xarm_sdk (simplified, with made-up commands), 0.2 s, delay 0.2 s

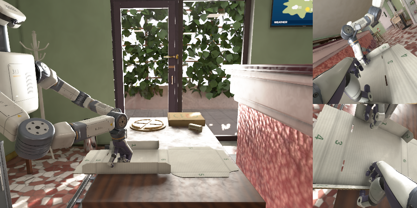R 524 -57 834, -20 -45 -87, 37 79 -49, 26, tips 16 16 107, 18 70 105, 6 44 73, -9 41 65, -21 39 59. L 496 135 863, 13 -46 -88, -24 85 -48, 29, tips 16 -17 107, 16 -78 108, 6 -44 74, -10 -40 66, -21 -39 60. Base. Camera 718 -921 1282, -1 98 -18, 100 1 -1
right.set_servo_cartesian([523.7, -56.9, 834.1, -150.5, 0.3, 155.3])
right.set_gripper_position(228)
right.move_thumb(15.9, 16.3, 106.9)
right.move_index(18.0, 70.4, 105.4)
right.move_middle(6.0, 43.6, 73.0)
right.move_ring(-9.5, 40.8, 65.0)
right.move_little(-21.1, 39.4, 58.7)
left.set_servo_cartesian([496.5, 134.8, 862.7, -151.6, -0.1, -164.5])
left.set_gripper_position(256)
left.move_thumb(15.9, -16.8, 106.9)
left.move_index(16.0, -77.6, 107.6)
left.move_middle(6.0, -43.7, 74.3)
left.move_ring(-9.6, -40.1, 66.2)
left.move_little(-21.5, -39.2, 59.9)
base.move(0.0, 0.0, 0.0)

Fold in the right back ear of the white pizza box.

right.set_servo_cartesian([524.2, -61.4, 824.7, -148.6, 0.0, 154.7])
right.set_gripper_position(242)
right.move_thumb(15.9, 16.8, 106.3)
right.move_index(16.3, 76.7, 108.0)
right.move_middle(6.0, 43.6, 73.1)
right.move_ring(-9.5, 40.7, 65.0)
right.move_little(-20.9, 39.5, 58.8)
left.set_servo_cartesian([500.3, 134.2, 900.9, -156.4, -0.4, -164.3])
left.set_gripper_position(257)
left.move_thumb(16.2, -16.7, 106.8)
left.move_index(15.9, -77.7, 107.8)
left.move_middle(6.1, -43.7, 74.6)
left.move_ring(-9.7, -40.1, 65.3)
left.move_little(-21.3, -39.0, 59.4)
